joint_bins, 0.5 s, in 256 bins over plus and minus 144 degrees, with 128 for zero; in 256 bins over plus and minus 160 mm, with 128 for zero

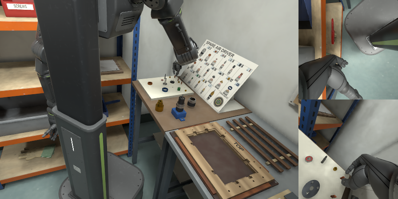R joints 35 16 -34 50 61 -50 -53, 585 -142 845, 0 0 -100, 61 80 0, 6, tips 12 26 104, 13 53 105, 5 37 62, -8 34 55, -18 33 50. L joints -25 9 -8 32 9 -25 10, -111 273 585, -81 -5 -58, -56 -18 81, 81, tips 13 10 103, 18 -89 104, 3 -90 105, -11 -90 102, -24 -88 86. Torso joints 886. Base. Camera -521 -512 1375, 75 37 -55, 49 -87 9

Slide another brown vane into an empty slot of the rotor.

128 127 128 125 129 129 126 21 128 128 128 128 128 128 128 128 128 128 128 128 128 128 128 128 128 128 128 128 128 128 255 128 128 128 128 128 128 128 128 128 128 128 128 128 128 128 128 128 128 128
